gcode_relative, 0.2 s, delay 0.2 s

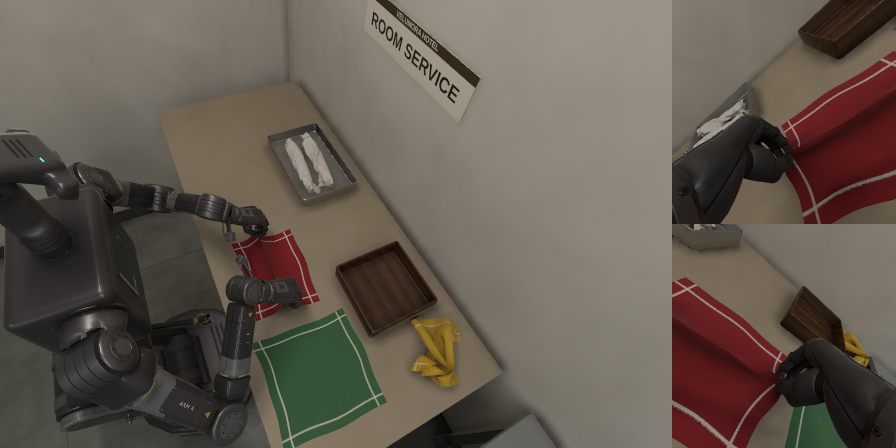R 409 -125 867, 3 0 -100, 100 0 3, 0, tips 17 45 122, 22 57 125, 4 53 123, -13 51 122, -28 53 109. L 404 129 868, 3 0 -100, -100 0 -3, 0, tips 17 -46 122, 22 -58 124, 4 -57 124, -12 -54 122, -28 -57 110. Base. Camera 292 -521 1875, 31 47 -82, 89 -45 8

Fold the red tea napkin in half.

T1 G91 G1 X-4.4 Y-0.5 Z19.4 A0.1 B-0.7 C0.0 S0.0
T2 G91 G1 X-4.2 Y-0.3 Z19.5 A0.0 B-0.7 C0.0 S0.0
